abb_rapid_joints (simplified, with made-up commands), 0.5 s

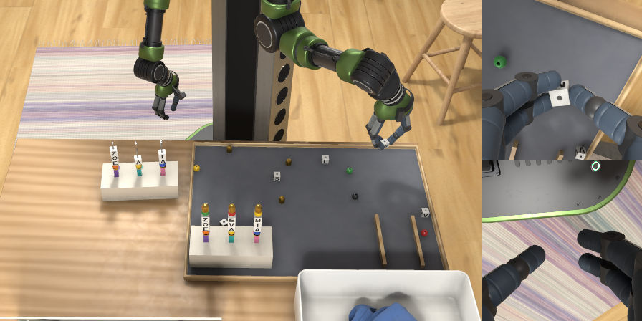R joints -20 -12 37 14 -64 10, 73 -198 506, 0 -1 -100, 100 0 0, 27, tips 0 -23 145, 12 22 147, -12 22 147. L joints 72 -4 116 -37 -94 -120, 127 594 920, -1 0 -100, -78 62 1, 8, tips 0 14 145, 12 -9 146, -12 -13 147. Torso joints 684. Base. Camera 1283 1043 2102, -54 -42 -73, -63 78 2
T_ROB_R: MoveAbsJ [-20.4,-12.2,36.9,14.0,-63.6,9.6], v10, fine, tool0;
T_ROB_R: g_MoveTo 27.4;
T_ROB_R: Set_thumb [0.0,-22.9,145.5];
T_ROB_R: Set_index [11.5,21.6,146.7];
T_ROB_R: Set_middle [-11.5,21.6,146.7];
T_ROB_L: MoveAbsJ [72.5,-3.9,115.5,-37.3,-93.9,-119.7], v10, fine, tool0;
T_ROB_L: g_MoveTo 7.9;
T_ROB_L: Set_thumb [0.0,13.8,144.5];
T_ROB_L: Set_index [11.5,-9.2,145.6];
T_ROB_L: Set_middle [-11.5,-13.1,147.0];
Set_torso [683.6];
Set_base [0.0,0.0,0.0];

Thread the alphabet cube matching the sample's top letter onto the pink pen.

T_ROB_R: MoveAbsJ [-20.3,-12.2,37.0,14.0,-63.6,9.6], v10, fine, tool0;
T_ROB_R: g_MoveTo 27.2;
T_ROB_R: Set_thumb [0.0,-23.1,145.6];
T_ROB_R: Set_index [11.5,21.2,147.1];
T_ROB_R: Set_middle [-11.5,21.2,147.1];
T_ROB_L: MoveAbsJ [58.3,-7.9,133.5,-34.4,-100.4,-134.4], v300, fine, tool0;
T_ROB_L: g_MoveTo 0.0;
T_ROB_L: Set_thumb [0.0,7.3,142.5];
T_ROB_L: Set_index [11.5,-7.2,144.6];
T_ROB_L: Set_middle [-11.5,-4.1,142.9];
Set_base [-0.1,-0.2,0.0];
